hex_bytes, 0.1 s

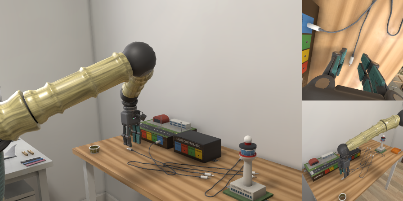R -119 540 1598, -1 100 1, -75 0 -66, 43. Camera 594, -1 21 98, 100 5 0

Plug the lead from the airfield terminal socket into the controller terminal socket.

7FD80384A800800800D56
